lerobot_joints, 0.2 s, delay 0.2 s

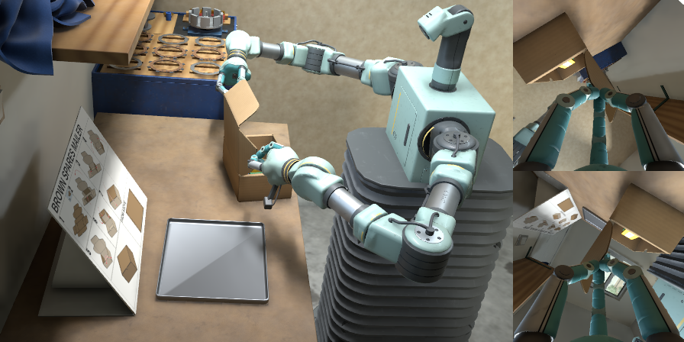R joints 71 56 -59 82 -62 83 -4, 545 -207 1022, 8 95 -31, -100 7 -4, 0, tips 0 -6 146, 7 5 147, -6 4 145. L joints 81 68 -79 124 -77 27 59, 484 130 1021, 41 -86 -31, 91 42 4, 0, tips 0 10 146, 8 -2 147, -5 -1 145. Torso joints 272. Base. Camera 618 1448 1787, -8 -85 -52, -100 5 8
{"right_j1.pos": 71.3, "right_j2.pos": 55.9, "right_j3.pos": -58.8, "right_j4.pos": 82.2, "right_j5.pos": -62.2, "right_j6.pos": 82.8, "right_j7.pos": -3.6, "right_grip.pos": 0, "right_thumb_x.pos": 0.0, "right_thumb_y.pos": -6.4, "right_thumb_z.pos": 146.0, "right_index_x.pos": 7.2, "right_index_y.pos": 5.0, "right_index_z.pos": 146.9, "right_middle_x.pos": -5.9, "right_middle_y.pos": 4.0, "right_middle_z.pos": 144.9, "left_j1.pos": 81.1, "left_j2.pos": 68.2, "left_j3.pos": -79.5, "left_j4.pos": 124.3, "left_j5.pos": -77.2, "left_j6.pos": 26.6, "left_j7.pos": 58.6, "left_grip.pos": 0, "left_thumb_x.pos": 0.0, "left_thumb_y.pos": 9.8, "left_thumb_z.pos": 146.4, "left_index_x.pos": 7.7, "left_index_y.pos": -2.0, "left_index_z.pos": 146.5, "left_middle_x.pos": -4.6, "left_middle_y.pos": -1.2, "left_middle_z.pos": 144.6, "t1.pos": 272.1, "forward.pos": 0.0, "left.pos": 0.0, "turn_left.pos": 0.0}

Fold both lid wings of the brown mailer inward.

{"right_j1.pos": 68.0, "right_j2.pos": 59.6, "right_j3.pos": -57.1, "right_j4.pos": 95.1, "right_j5.pos": -60.3, "right_j6.pos": 73.7, "right_j7.pos": 4.7, "right_grip.pos": 0, "right_thumb_x.pos": 0.0, "right_thumb_y.pos": 9.2, "right_thumb_z.pos": 136.3, "right_index_x.pos": -13.1, "right_index_y.pos": -6.6, "right_index_z.pos": 131.9, "right_middle_x.pos": 12.1, "right_middle_y.pos": -5.5, "right_middle_z.pos": 132.2, "left_j1.pos": 85.0, "left_j2.pos": 65.6, "left_j3.pos": -84.3, "left_j4.pos": 132.1, "left_j5.pos": -101.8, "left_j6.pos": 23.3, "left_j7.pos": 87.0, "left_grip.pos": 0, "left_thumb_x.pos": 0.0, "left_thumb_y.pos": 5.7, "left_thumb_z.pos": 144.6, "left_index_x.pos": 3.7, "left_index_y.pos": 0.0, "left_index_z.pos": 144.5, "left_middle_x.pos": -2.2, "left_middle_y.pos": -1.8, "left_middle_z.pos": 144.2, "t1.pos": 272.1, "forward.pos": 0.0, "left.pos": -0.1, "turn_left.pos": 0.0}
